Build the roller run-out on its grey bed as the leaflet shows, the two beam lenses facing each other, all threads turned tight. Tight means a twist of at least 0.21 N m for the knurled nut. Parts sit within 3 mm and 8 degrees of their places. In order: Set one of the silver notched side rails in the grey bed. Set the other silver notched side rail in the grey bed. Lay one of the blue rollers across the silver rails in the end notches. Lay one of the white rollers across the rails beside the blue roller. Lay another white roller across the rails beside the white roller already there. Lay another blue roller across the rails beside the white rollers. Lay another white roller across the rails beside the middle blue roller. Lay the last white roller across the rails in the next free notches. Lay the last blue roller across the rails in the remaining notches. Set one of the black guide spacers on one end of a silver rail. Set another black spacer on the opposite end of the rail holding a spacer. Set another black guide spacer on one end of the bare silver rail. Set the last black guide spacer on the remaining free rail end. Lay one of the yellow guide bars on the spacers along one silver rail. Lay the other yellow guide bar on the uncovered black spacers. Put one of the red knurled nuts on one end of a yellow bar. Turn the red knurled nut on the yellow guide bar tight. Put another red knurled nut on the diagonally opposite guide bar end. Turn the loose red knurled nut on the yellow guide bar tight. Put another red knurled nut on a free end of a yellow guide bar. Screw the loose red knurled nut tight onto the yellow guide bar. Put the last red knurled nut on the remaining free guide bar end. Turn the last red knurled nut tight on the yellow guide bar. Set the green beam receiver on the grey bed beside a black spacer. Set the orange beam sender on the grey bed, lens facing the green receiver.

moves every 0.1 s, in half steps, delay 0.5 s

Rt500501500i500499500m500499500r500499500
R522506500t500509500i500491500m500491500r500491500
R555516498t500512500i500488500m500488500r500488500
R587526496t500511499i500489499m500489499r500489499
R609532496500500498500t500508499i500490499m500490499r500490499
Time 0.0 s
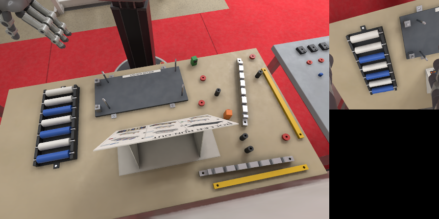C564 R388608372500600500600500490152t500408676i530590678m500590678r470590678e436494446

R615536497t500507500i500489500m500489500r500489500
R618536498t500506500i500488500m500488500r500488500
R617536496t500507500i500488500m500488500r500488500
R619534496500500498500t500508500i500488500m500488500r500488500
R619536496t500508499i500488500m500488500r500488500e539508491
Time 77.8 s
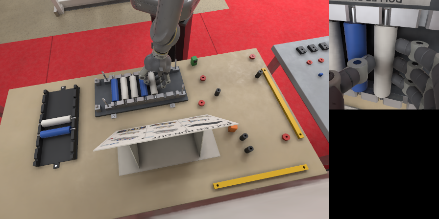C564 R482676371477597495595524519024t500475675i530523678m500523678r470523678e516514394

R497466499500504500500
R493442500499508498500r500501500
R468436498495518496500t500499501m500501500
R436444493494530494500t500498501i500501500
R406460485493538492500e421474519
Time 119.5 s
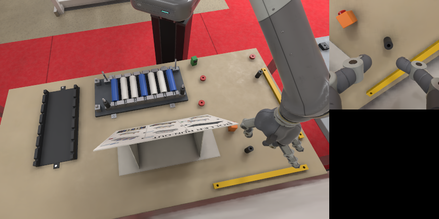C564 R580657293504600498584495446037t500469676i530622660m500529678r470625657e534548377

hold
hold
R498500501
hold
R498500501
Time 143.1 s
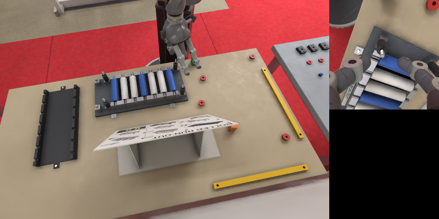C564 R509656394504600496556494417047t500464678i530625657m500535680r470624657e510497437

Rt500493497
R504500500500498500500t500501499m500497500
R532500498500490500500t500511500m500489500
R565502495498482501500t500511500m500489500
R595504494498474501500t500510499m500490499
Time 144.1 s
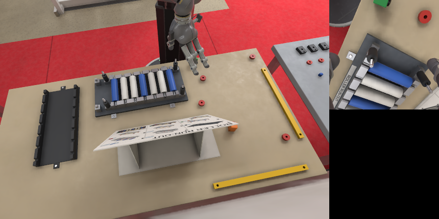C564 R519657393504600495564494423137t500419677i530625657m500579679r470624657e513498437

R618504493495468498500t500508500m500488500e553520502
R618504493495468498500t500508500m500488500
R618504493497466499500t500509500m500488496
R616504494497466499500t500509500m500488491
R616504494496468500500t500510500m500487484
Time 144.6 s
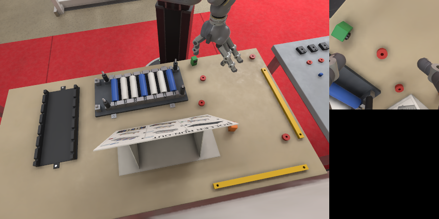C564 R552658391505600494585493447110t500429676i530625657m500562678r470624657e529501438

R618504493496468500500t500510500m500488487
R618506493496468500500t500510500m500489492
R616508494495468498500t500511494m500491497e554540500
R612520495495468498500t500512489
R602532495496470500500t500512484
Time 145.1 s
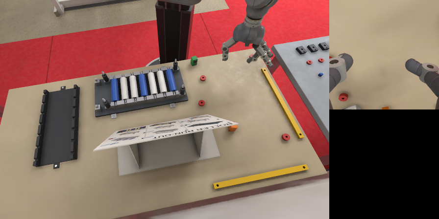C564 R585659389507600493597492477078t500440676i530625657m500541671r470624657e544508438

R569544495496474500500t500512487
R535548496495482498500t500509492
R513530499497490497500t500507497
Rt500505499
Rt500495504m500496499r500499501
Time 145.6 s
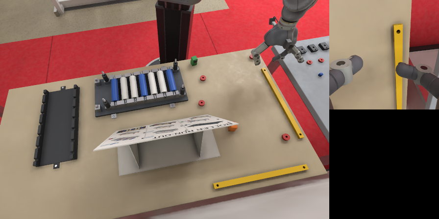C564 R617663387508599492599492508046t500458669i530625657m500527660r470624657e559520437

Rt500503501m500499500r500501500
hold
Rm500502500
R501502482t500502499m500501500
R508506451
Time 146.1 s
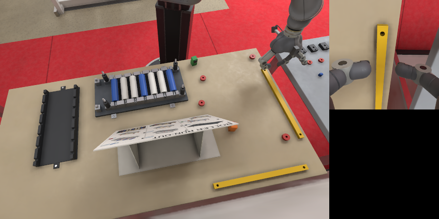C564 R625671387510599490598492520033t500470658i530625657m500526660r470624657e566529434

R513508430
R513510426
R514512427
R514514429
R514518427
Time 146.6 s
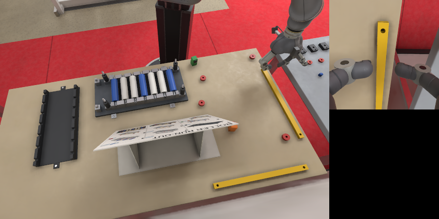C564 R625671384510599490598492520030t500472658i530625657m500525660r470624658e566529433

R514522427
R512530435
R510542444
R508548462
R503548481
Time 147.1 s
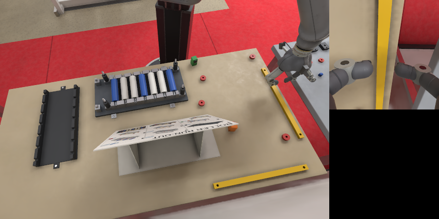C564 R629675364510599491598492520030t500472658i530625657m500525660r470624658e567541422

R501534497
R501514502
R501502502
hold
hold
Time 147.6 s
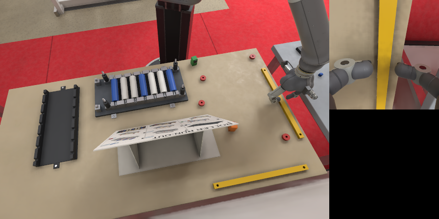C564 R632685349509599491598493520030t500472658i530625657m500525660r470624658e568558413

Rt500504500m500495500
R501504502
Rm500495500
R501504502t500503501m500495500
R501506502m500495500
Rt500503501m500495500
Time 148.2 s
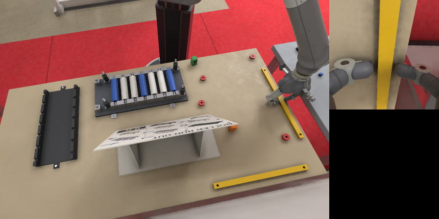C564 R632688349510599490598492520029t500473658i530625657m500525660r470624658e568562412

Rt500498501m500499500
R501504502t500503498i500498502m500492495r500499501
Rt500509495i500495505m500483490r500495504
R499502503t500513493i500491508m500478486r500491507
R499498503t500512494i500492507m500480488r500492507
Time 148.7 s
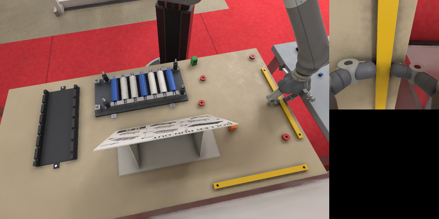C564 R632688349510599490598492520017t500477657i530625657m500518661r470624658e568562412

R499490503t500514494i500492506m500479488r500492506
R493462503502506499500i500492506m500479489r500492506e498468512
R478434509503514501500r500492505
R446426522503522501500i500498501m500479488r500493505
R413434536503528501500r500494503
R392450542503530503500
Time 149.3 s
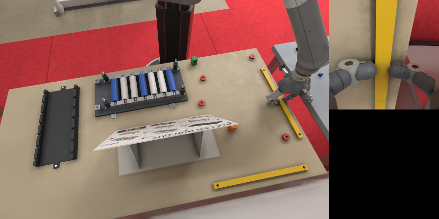C564 R632689349510599490598492520014t500478656i530617664m500515658r470616664e568562412

R383464546505530502500i500497502r500499500
R380474545505532502500i500495503r500496502
R377476544503532503500r500494503
R377476544503532503500e459438532
R378474541503532503500
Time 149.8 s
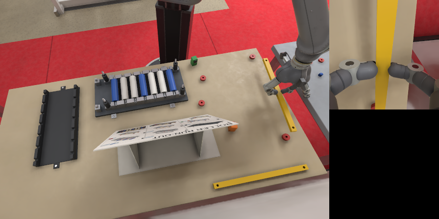C564 R618673355508599490600492502013t500479657i530608670m500515659r470604672e561537419

R377476537503532503500i500498501r500497501
R375476534503532503500
R377476531503532503500
R375476527503532503500
R376476525502530504500i500498501r500499500
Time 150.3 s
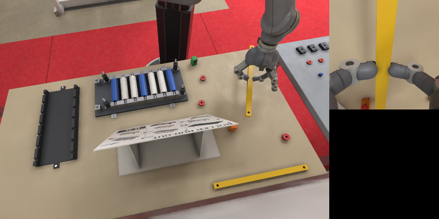C564 R588666366505599491596493474013t500479657i530603673m500515659r470598675e551521425

R375476521502530504500e457470522
R373476517502532504500
R373476513502532504500
R373476511502530504500
R374476508502530504500
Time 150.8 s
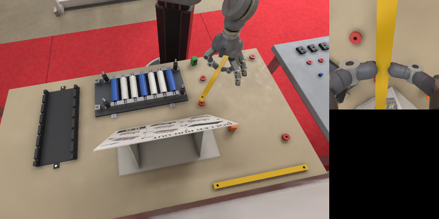C564 R554659375501600492584494446013t500479657i530602674m500515659r470595676e535507431

R373476506502532504500
R373478502500532504500
R373484500500532504500
R372492498499530503500
R376512497499530503500e472514462
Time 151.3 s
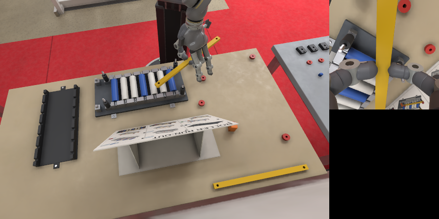C564 R519652380497600492565496424013t500479657i530600674m500515659r470594676e521499437

R387536499500530504500
R423554497498526505500
R461562499497520503500
R486540502499510503500
hold
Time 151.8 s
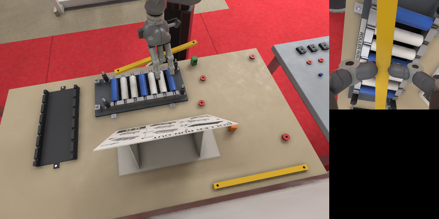C564 R480648381493600493536496407013t500479657i530600674m500515659r470594676e506498434

R504500498
R502500499
R500500500
R500502511
R500504522499498498500
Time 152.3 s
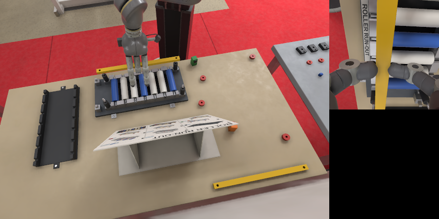C564 R465660381490599495519497402013t500479657i530600674m500515659r470594676e502505422

R500508522
R499512513
R500514506
R501510502
R498506501
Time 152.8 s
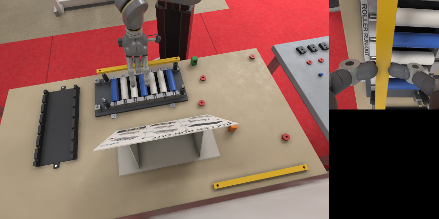C564 R465660381490599494519496402013t500479657i530600674m500515659r470594676e502505422

R496502500
R496502500
R496502500
R497502499
hold
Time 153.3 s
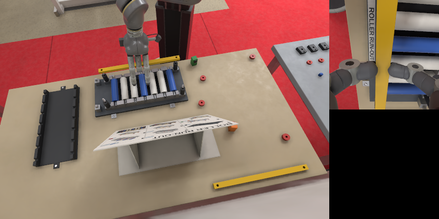C564 R465663385490599494520496402013t500479657i530600674m500515659r470594676e499505422

R500502500
R501502502500498500500
R500502500
R502502499499502498500
R503502497
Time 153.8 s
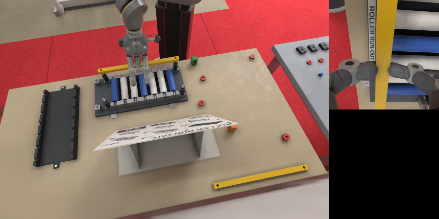C564 R464664385490599494520496402013t500479657i530600674m500515659r470594676e498505421

R500502496500502500500
R499502498
R499502498498498501500
hold
hold
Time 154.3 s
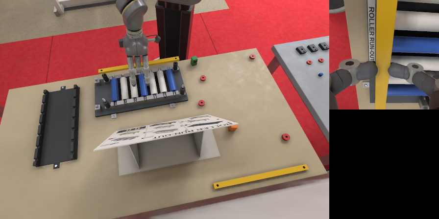C564 R465664385491599494519496402013t500479657i530600674m500515659r470594676e497506421

hold
R502512499
R500524500
R499524498
R499518498
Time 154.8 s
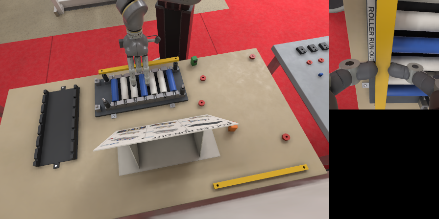C564 R465665385491599493520495402013t500479657i530600674m500515659r470594676e496506420

R502510499500500500500
hold
hold
hold
R499500498t500510495i500499500m500484492
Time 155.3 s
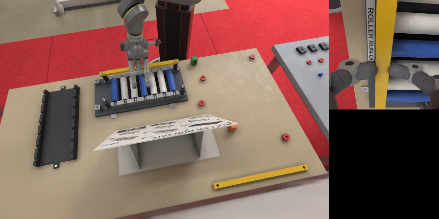C564 R465669385491599493520495402013t500479657i530600674m500515659r470594676e494508417

R499502498t500504499m500494498
Rt500499500i500501500m500501500
R499504498t500498500i500501500m500502500
Rt500497500m500503500
R500500500t500496500m500504500
R500494500t500488501i500512493m500513500r500514493
R501488502t500487502i500514491r500520489
R501466502t500494501i500512492
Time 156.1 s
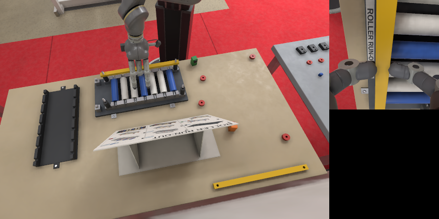C564 R465670385491599493520495402016t500477657i530600674m500517660r470594676e494509416

R503442507t500499500i500509493r500515490
R512430530i500510492r500512491
R517428547t500502500i500510492r500509493
R518440549t500501500r500505496
R515458541
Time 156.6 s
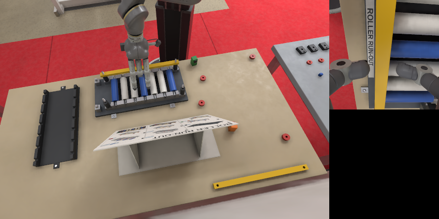C564 R465668385491599493520495402040t500466658i530611668m500529660r470609668e494508417

R507480523r500501499
hold
hold
Rr500502498
hold
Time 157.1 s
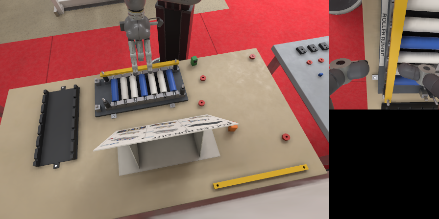C564 R468651394491599492520494402040t500467658i530624658m500531660r470624657e502496437

B503500506
B507500517
B513500529
R502500499 B518501539
R502500499 B522501548
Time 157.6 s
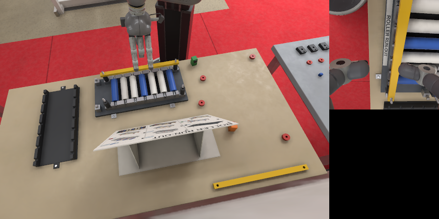C564 R469649396491599493520495402040t500467658i530624658m500531660r470623659e503495441

B525501554
R502500499 B528501561
B531502568
B532502573
B532502574
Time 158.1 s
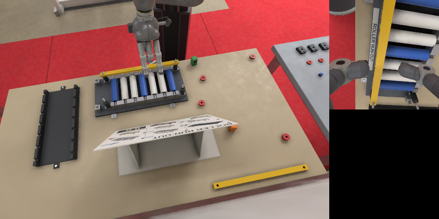C564 R478649386492599492531495405040t500467658i530624658m500531660r470623659e506495436

B531502572
B530502570
B528502565
B525501558
B521501549
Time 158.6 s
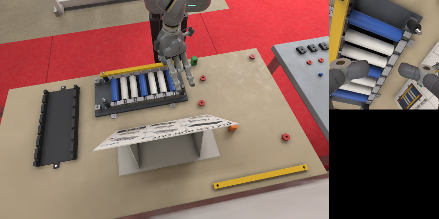C564 R504649366494599490554495416040t500467658i530624658m500531660r470623659e517495423

B517501540
B512501530
B507501518
hold
R496498501
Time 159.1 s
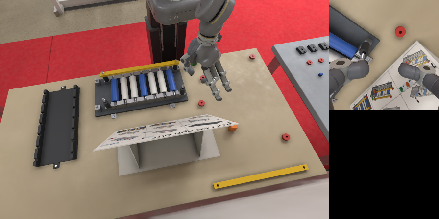C564 R534649354496599489574496433040t500467658i530624658m500531660r470623659e534495411

hold
R500500500
hold
hold
hold
